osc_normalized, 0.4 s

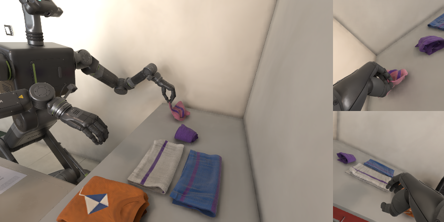R 505 -110 934, 26 30 -92, 95 11 31, 40, tips 15 19 124, 21 74 125, 4 74 125, -13 75 122, -28 76 110. L 513 462 910, 16 5 -99, -94 -30 -17, 0, tips 17 -45 122, 21 -60 126, 4 -53 123, -13 -52 122, -28 -54 109. Base. Camera 954 -517 1304, -38 83 -40, 89 45 9

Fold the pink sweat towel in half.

[-0.002, 0.005, 0.030, 0.026, 0.027, -0.014, 0.17, 0.000, 0.000, 0.000, 0.000, 0.000, 0.000, 0.000, 0.000, 0.000, 0.000, 0.000, 0.000, 0.000, 0.000, 0.000, 0.025, 0.001, 0.164, 0.013, -0.043, -0.023, 1.00, 0.000, 0.000, 0.000, 0.000, 0.000, 0.000, 0.000, 0.000, 0.000, 0.000, 0.000, 0.000, 0.000, 0.000, 0.000, 0.000, 0.000, 0.000]
